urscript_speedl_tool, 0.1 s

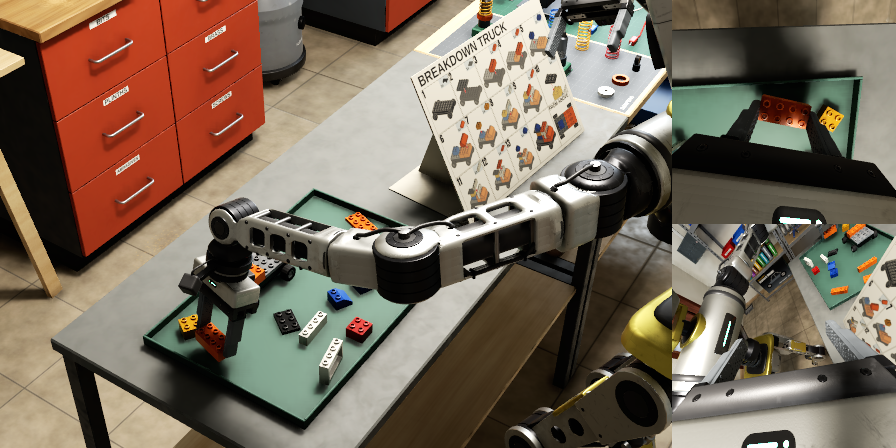R 411 819 1507, -38 48 -79, -71 40 58, 110. L -197 1101 1100, -20 97 -16, -65 0 76, 62. Base. Camera 1989, -1 62 78, 100 1 0

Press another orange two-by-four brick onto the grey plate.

speedl(in_tool([0.000, 0.000, 0.000, 0.00, 0.00, 0.00]), a=5) # right
rq_move(0) # right
speedl(in_tool([-0.107, 0.122, -0.115, 0.06, -0.01, -0.29]), a=5) # left
rq_move(140) # left
set_base([0.000, 0.000, 0.00])
